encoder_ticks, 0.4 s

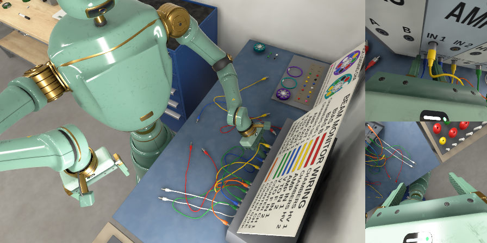R joints 120 48 -100 109 -109 115 -159, 419 -224 406, 0 0 -100, 0 -100 0, 110. L joints 15 36 -30 101 25 -80 -98, 505 332 70, 62 25 -75, 37 -93 0, 28. Torso joints 429. Base. Camera 749 -115 993, -52 23 -82, 55 83 -11
3410,2599,907,3284,813,3353,242,110,2221,2457,1704,3193,2334,1135,927,28,429,0,0,2048

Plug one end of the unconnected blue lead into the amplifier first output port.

3410,2599,907,3284,813,3353,242,110,2167,2489,1742,3359,2398,1003,968,28,429,0,0,2048
